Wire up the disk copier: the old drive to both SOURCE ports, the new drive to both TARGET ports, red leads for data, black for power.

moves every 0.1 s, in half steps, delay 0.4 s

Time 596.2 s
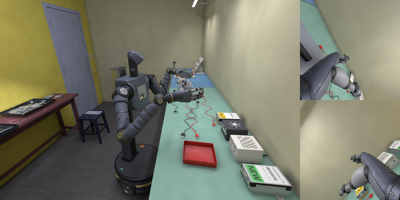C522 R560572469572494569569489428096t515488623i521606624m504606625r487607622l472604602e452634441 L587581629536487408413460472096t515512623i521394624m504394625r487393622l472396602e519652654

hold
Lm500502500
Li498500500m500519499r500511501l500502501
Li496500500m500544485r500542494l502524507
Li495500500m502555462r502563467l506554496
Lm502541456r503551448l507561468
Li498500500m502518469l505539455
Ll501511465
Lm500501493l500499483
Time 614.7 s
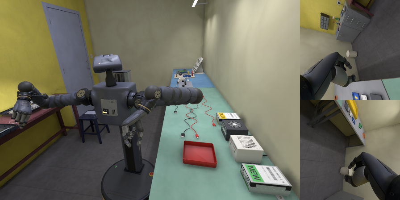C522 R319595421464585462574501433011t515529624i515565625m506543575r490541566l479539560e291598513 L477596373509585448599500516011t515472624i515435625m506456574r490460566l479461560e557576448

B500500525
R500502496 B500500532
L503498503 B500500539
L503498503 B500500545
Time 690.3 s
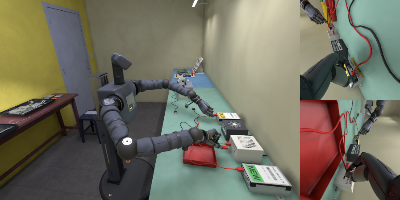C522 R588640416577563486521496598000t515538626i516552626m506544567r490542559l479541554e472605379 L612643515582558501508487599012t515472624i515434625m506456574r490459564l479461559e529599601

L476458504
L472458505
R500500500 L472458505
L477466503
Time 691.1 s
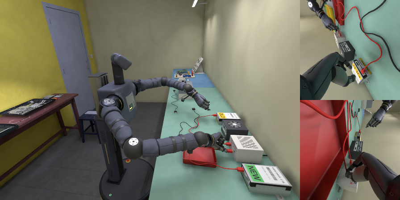C522 R593643415576563486522495597000t515538626i516552626m506544567r490542559l479541554e476608382 L604628517582557501508487599010t515471624i515435626m506457574r490460566l479461560e526594606

hold
R500500500498502496500
R501500497497502493500
R502502499 L500500500
R503500501
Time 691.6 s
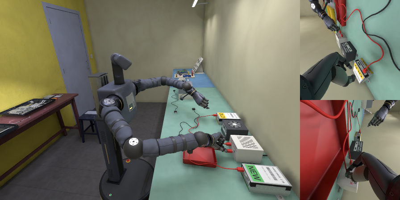C522 R593643415576563486522495597000t515538626i516552626m506544567r490542559l479541554e476608382 L603626517582558501508487599010t515471624i515435626m506457574r490460566l479461560e525593607

R504500500499500498500
R506500499497500499500
R508500499
R510498498496500500500
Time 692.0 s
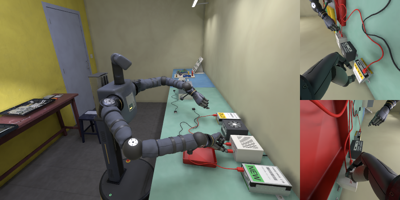C522 R593643415578560484523496597000t515538626i516552626m506544567r490542559l479541554e475608381 L603626517582558501508487599010t515471624i515435626m506457574r490460566l479461560e525593607

R509498496496500500500t500512497i501491497
R511500495496500500500i502490497
Rt500513496m500500499r499500499l500500499
Rm500500498
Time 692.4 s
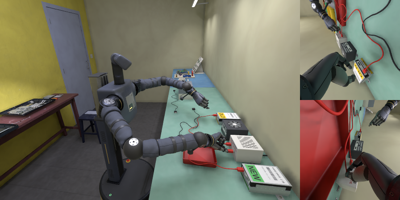C522 R594643415578560483523497597000t515538626i516552626m506544567r490542559l479541554e476608382 L602626517582558501508487599010t515471624i515435626m506457574r490460566l479461560e525593607

hold
hold
R509496496
R513496495
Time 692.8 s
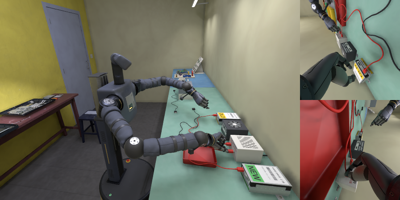C522 R594643415578560482523500597000t518538626i517551626m506544567r490542559l479541554e477608383 L602626517582557501508487599010t515471624i515435626m506457574r490460566l479461560e525593607

R515494494499498498500
R517496493
hold
R514500492499500498500
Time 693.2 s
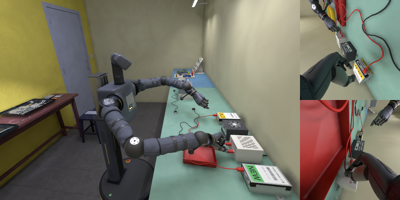C522 R595643415578560482522500597000t518540625i517551626m506544565r490542559l478541553e477608383 L602626517582557501508487599010t515471624i515435626m506457574r490460566l479461560e525593607

Rt497512496i501489496r500501499
Rm500501499r500501498l500501499
hold
R514500492499498498500
